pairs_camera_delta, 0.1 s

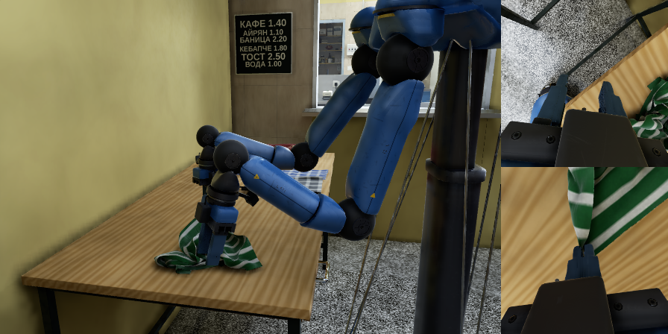R -138 120 1354, -1 97 24, -79 14 -60, 2. L -94 192 898, -24 95 20, -46 -29 84, 44. Base. Camera 1359, -2 -97 -25

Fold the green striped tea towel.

R: position x=+1 y=-1 z=-3 rotation rx=+0.2 ry=+0.0 rz=+0.1 grip=-2 | L: position x=+1 y=+1 z=-3 rotation rx=+0.2 ry=-0.1 rz=+0.1 | base forward=-2 left=-45 turn_left=-4.1
